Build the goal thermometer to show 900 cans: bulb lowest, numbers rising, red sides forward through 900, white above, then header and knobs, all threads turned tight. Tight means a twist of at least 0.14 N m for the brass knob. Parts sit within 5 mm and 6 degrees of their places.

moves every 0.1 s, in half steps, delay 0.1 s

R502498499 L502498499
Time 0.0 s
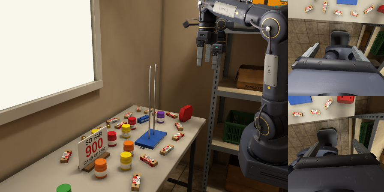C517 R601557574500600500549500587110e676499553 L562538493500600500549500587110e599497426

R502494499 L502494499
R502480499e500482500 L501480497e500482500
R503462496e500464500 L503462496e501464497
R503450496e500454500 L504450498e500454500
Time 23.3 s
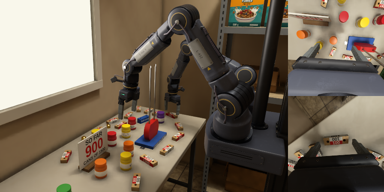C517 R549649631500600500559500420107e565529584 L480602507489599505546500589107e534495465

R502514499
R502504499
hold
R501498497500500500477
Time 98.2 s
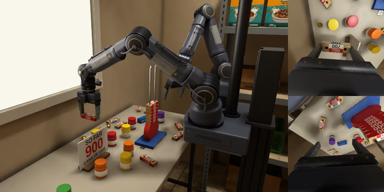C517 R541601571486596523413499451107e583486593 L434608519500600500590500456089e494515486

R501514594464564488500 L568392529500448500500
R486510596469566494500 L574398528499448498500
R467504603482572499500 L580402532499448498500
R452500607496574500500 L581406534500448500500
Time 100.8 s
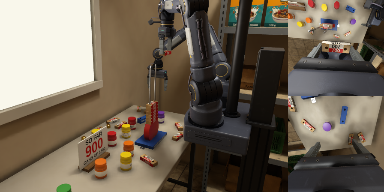C517 R521602618500600500415500552107e583495614 L527536558500600500546500589089e545480482

R500498496 L500500496
hold
hold
R501500497
hold
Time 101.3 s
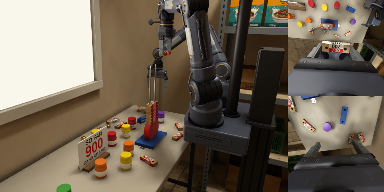C517 R521602618500600500415500552107e583495614 L527536558500600500546500589089e545480482

B500501500
B504509500
B509523500
L495500494 B514537499
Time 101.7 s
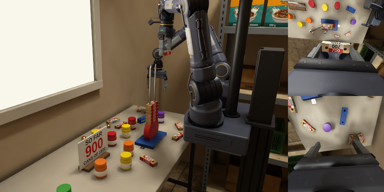C517 R520602616500600500415500552107e582495613 L526536557500600499546501589089e544480481

B516543499
B515539500
B511527500
B505511500
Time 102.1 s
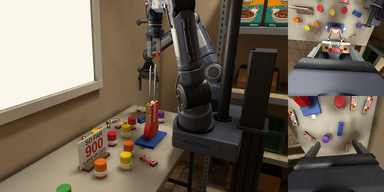C517 R505602603500600500415500552107e568495602 L511536543500600500546500589089e531480469

hold
hold
hold
hold
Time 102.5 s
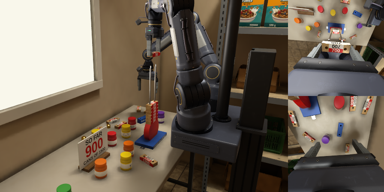C517 R505602604500600500415500552107e567495600 L511536544500600499546501589089e529480468

R498498496
hold
hold
hold
hold
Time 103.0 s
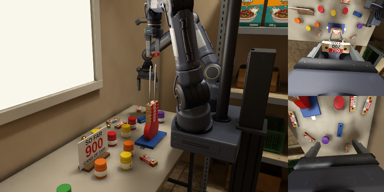C517 R505602603500600500415500552107e566495600 L511536544500600500546500589089e528480468

L504516498
L504536498
L504544498
L504542498
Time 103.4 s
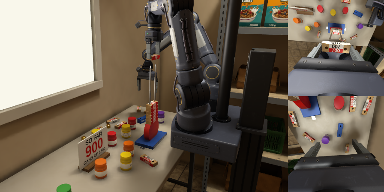C517 R505602603500600500415500552107e566495600 L511541544500600499546501589089e528480468

L503536497
L501534497
L501524497
L502518499
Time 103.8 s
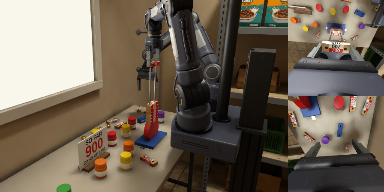C517 R505602603500600500415500552107e566495600 L511549544500600499546500589089e528481468

L501512497
L501508497
hold
hold
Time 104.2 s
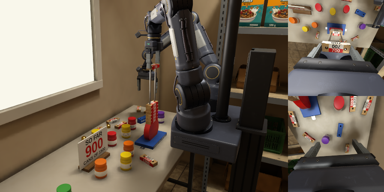C517 R505602603500600500415500552107e566495600 L511552544500600500546500589089e528481468

hold
L502508499503502503500
L502516499505502506500
L502524499509500516500
L501528497514498527500
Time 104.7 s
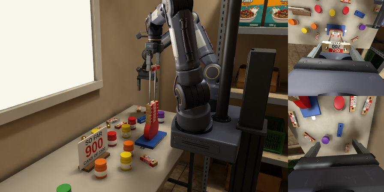C517 R505602603500600500415500552107e566495600 L511554544497600502547500588089e528481467

L499530498517500532500
L499528498517500532500
L500530500517500532500
L500530500516500530500
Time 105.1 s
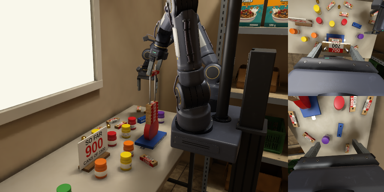C517 R505602603500600500415500552107e566495600 L511561544474595514546500589089e531480462

L500532500515500528500
L499532498512502521500
L499542498505502506500
L502550499498500495500
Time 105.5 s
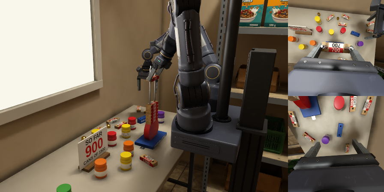C517 R505602603500600500415500552107e566495600 L511568544457588523547500589089e533480461

L502558499
L501562497
L501562497
L502562499
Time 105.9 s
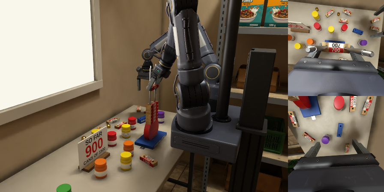C517 R505602603500600500415500552107e566495600 L510580544460589521546500589089e533480469

L502560499
L501556497
L501548497
L503538497
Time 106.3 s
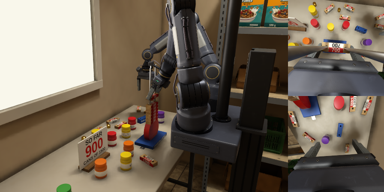C517 R505602603500600500415500552107e566495600 L510593544460589521546500589089e533480480

L504528498
L502518499500500500518
L501510497
L501502497
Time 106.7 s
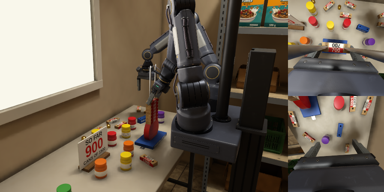C517 R505602603500600500415500552107e566495600 L511598544460589521546500589089e534482487

hold
hold
hold
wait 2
R489504496 L508492494
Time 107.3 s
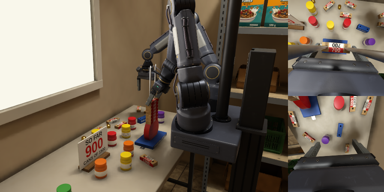C517 R505602603500600500415500552107e566495600 L511599544460589521546500589107e534482488

R475510494500502500500 L520486486
R455518488498512501500 L537474479
R441524485497524503500 L550460471500502500500
R436526485494546507500 L563442460499506498500
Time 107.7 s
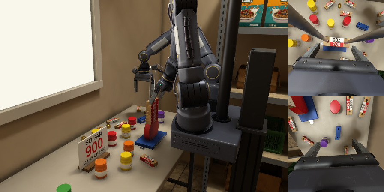C517 R498605602500600499418501557107e561498600 L516595541460589521546500589107e535480483

R436526485492566510500 L568430447498512495500
R439526486491576513500 L540436434492526486500
R440526488493574514500 L497458427485538481500
R440530490495574513500 L456504432481546478500
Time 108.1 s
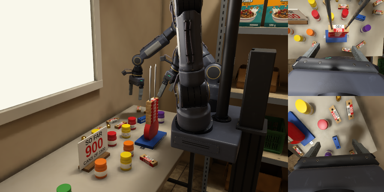C517 R484611599491599495453500588107e551503599 L526582530469592522558500582107e535480459

R441530491496574515500 L429550440479548479500
R445530494498572514500 L417576448478546481500
R446532496500574515500 L416582446476548485500
R446536496503576516500 L417574434475548487500
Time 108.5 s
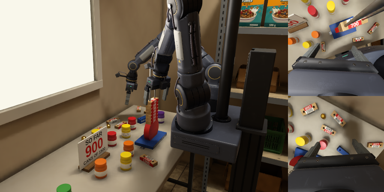C517 R471618598480598501505500600107e542506592 L511593517490598515582499558107e531482451

R449536499505576515500 L425558426478544490500
R452540500506574513500 L441534423481534493500
R452544502508570512500 L461512428488524497500
R457554502507552510500 L478498446494514501500
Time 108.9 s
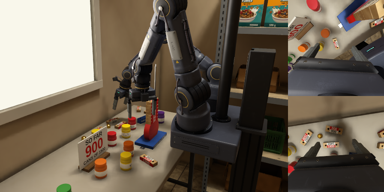C517 R460627598475595517557500582107e529512576 L497603502501600502595499533107e521483460

R464558503504528505500 L491494467
R476552506501512502500 L498494486
R488540508
R495518504
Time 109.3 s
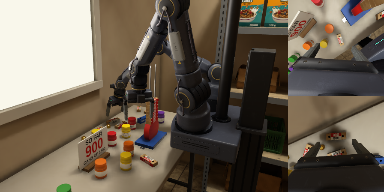C517 R453638599476594524572500570107e519526566 L494603496500600501596500529107e523483455

hold
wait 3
L503498501
R503498501 L503498503
R503498503
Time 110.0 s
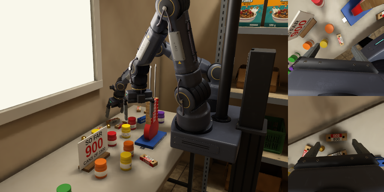C517 R452640599476594524571500570107e518528566 L494602496500600500596500529107e523483455

hold
hold
hold
R499514503
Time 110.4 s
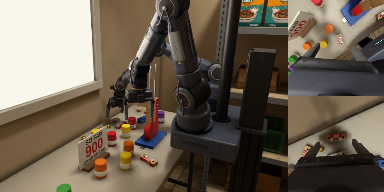C517 R453640599476594524571500570107e518528566 L494602496500600500596500529107e523483455

R494530507500502500500
R492546512500504500500
R489548514
R492544512
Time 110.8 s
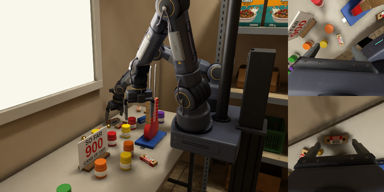C517 R451647601477594525573500569107e516533567 L494602496500600500596500529107e523483455

R495530509
R497514503
R498504501
R502500499
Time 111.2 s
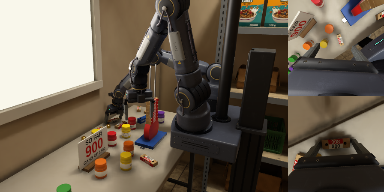C517 R449653603477594525573500569107e514540569 L494602496500600500596500529107e523483455

R503498501500500500477
hold
R502498499
hold
hold
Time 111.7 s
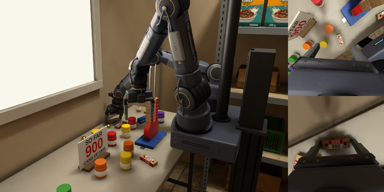C517 R449653603477594525573500569100e513540569 L494602496500600500596500529107e523483455

hold
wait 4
R503488501
R503474501
R504450498
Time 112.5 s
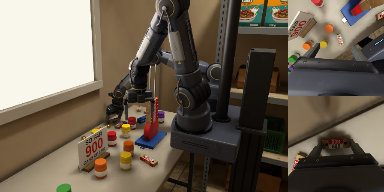C517 R450652603477594525573500569089e514540569 L494602496500600500596500529107e523483455

R505430496500498500500
R509406491500484500500
R511390486500468500500
R516390482500448500500
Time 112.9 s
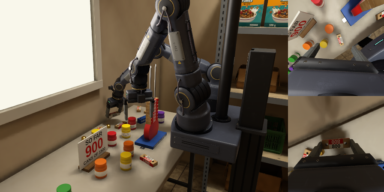C517 R450638602475594524569500572089e518528569 L494602496500600500596500529107e523483455

R517402479500432500500
R518410477500424500500
R521414473500422500500
R524418471500422500500
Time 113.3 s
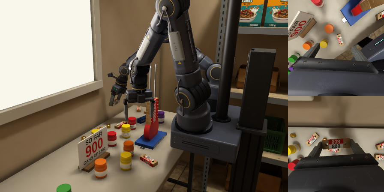C517 R453617597467594511530500595089e532511580 L494602496500600500596500529107e523483455

R528418470500422500500
R529420467500422500500
R533422465499424498500
R536422464499422498500
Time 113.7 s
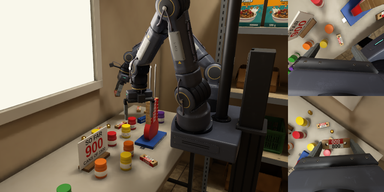C517 R459600591467594492474499596089e546504594 L494602496500600500596500529107e523483455

R538424463500422500500
R539426460498422501500
R543426459499420498500
R544428460499422498500
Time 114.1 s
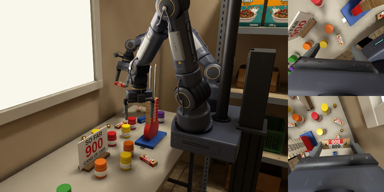C517 R466584583477594475426499567089e554502600 L494602496500600500596500529107e523483455

R545430460500424500500
R547430459500422500500
R549430458500422500500 L502498499
R548434461499424498500
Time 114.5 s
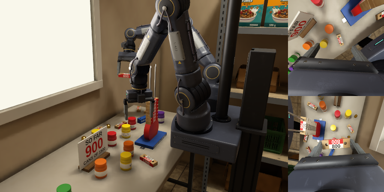C517 R476568574494594467401499515089e556501601 L494602496500600500596500529107e523483455

R550434460499422498500
R554436458500420500500
R555438457500422500500
R557440457500422500500
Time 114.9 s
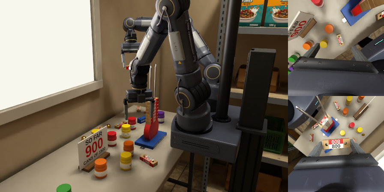C517 R486555566513594469408500460089e555500599 L494602496500600500596500529107e523483455

R558442454500426500500
R567444445500436500500
R572446437500448500500
R568458441499470498500
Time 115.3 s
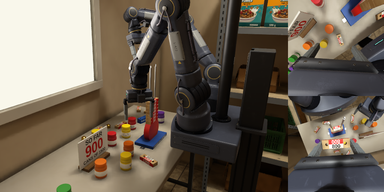C517 R499542556527594480442500418089e556497594 L494602496500600500596500529107e523483455

R557474450499488498500
R541486464
R526494475
R513498490
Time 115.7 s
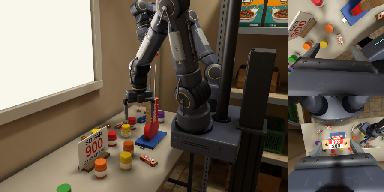C517 R510536545530594485454500411089e560493591 L494602496500600500596500529107e523483455

R505500498
hold
hold
R502516499
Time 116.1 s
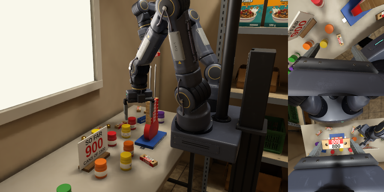C517 R512536544530594484454500411089e561493591 L494602496500600500596500529107e523483455

R502534499
R502544499
R502540499
R502536499
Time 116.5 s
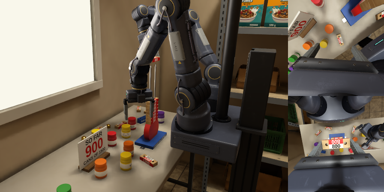C517 R511544544530594484454500411089e561493592 L494602496500600500596500529107e523483455

R502532499
R502526499
R503518501
R503512501
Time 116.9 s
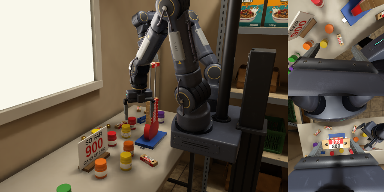C517 R511550543530594484454500411089e561494593 L494602496500600500596500529107e523483455

R502508499
R502504499
hold
hold
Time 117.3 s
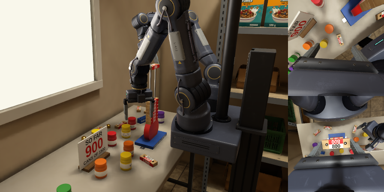C517 R511551544530594484454500411089e560494593 L494602496500600500596500529107e523483455

R503506501502500505500
R503516501508500512500
R502518499512500521500
R502516499515500528500
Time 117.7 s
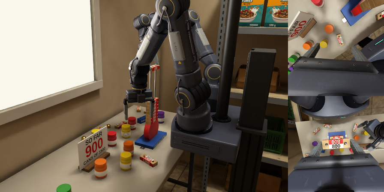C517 R511554544525596488454500411089e562493593 L494602496500600500596500529107e523483455

R500514500518500534500
R500518500518500534500
R500518500518500534500
R501516502518500534500
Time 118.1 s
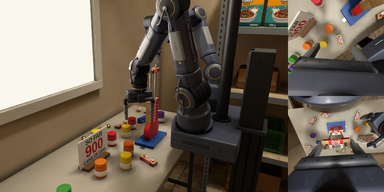C517 R511557544502600500454500411089e571489591 L494602496500600500596500529107e523483456

R501514502515500533500
R501514502516500535500
R501514502518500534500
R500514500519500533500
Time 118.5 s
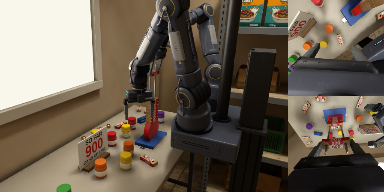C517 R511560544476596512454500411089e580485588 L494602496500600500596500529107e523483456

R498514501517500532500
R500514500517500532500
R501514502517500532500
R500516500516500530500
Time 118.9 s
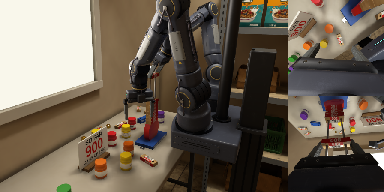C517 R510563544454586524453500412089e584484585 L494602496500600500596500529107e523483456

R500522500513498523500
R500530500506498513500
R502540499500498500500
R503550501498500495500
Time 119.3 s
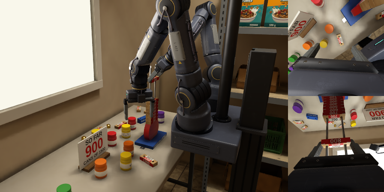C517 R510569544443577530454500411089e581483582 L494602496500600500596500529107e523483456

R501558502498500495500
R502560499
R502562499
R502560499
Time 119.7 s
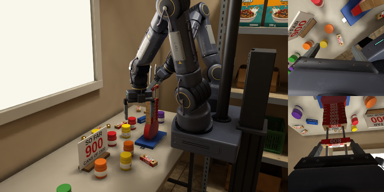C517 R510581544445579529454500411089e572485581 L494602496500600500596500529107e523483456

R502550499
R502540499
R502530499
R503520501500500500518
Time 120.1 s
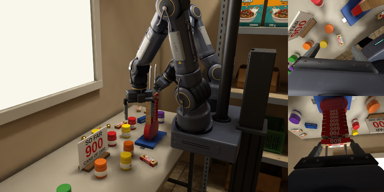C517 R510592544445579529454500411089e561488578 L494602496500600500596500529107e523483456

R503510501
hold
hold
hold
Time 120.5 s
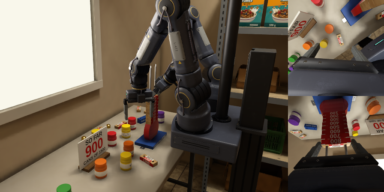C517 R510594544445579528454500411106e558489577 L494602496500600500596500529107e523483456

hold
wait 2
R513492494
R526482488
R547472483
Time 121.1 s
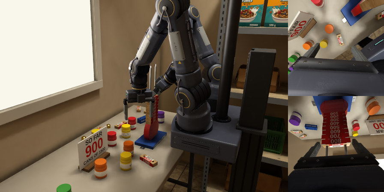C517 R511593544445579529454500411107e558489577 L494602496500600500596500529107e523483456

R564468482500502500500
R584472492497514499500
R595480505495530494500
R583494519493550490500
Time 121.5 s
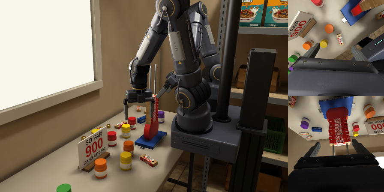C517 R526587541448579531448499414107e568484576 L494602496500600500596500529107e523483456

R570506528490568487500
R556514532485576487500
R547516531484578490500
R541518532483578492500
